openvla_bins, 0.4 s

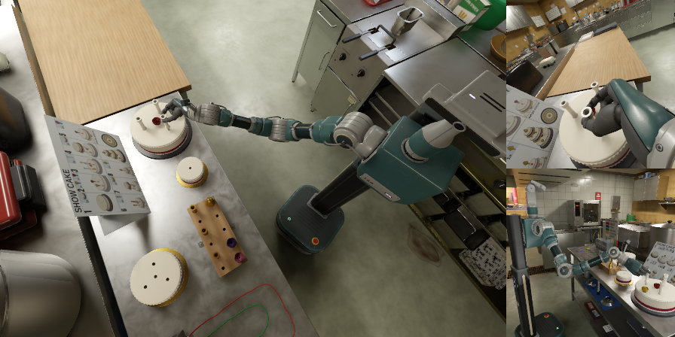R -367 -215 963, -85 43 31, -31 -88 35, 8, tips 15 29 124, 16 60 126, 7 45 62, -10 42 56, -22 42 51. Base. Camera 1822, 8 -40 -91

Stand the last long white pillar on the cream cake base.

126 134 142 128 128 128 0 129 128 128 128 128 128 128 128 128 128 128 128 128 128 128 128 128 128
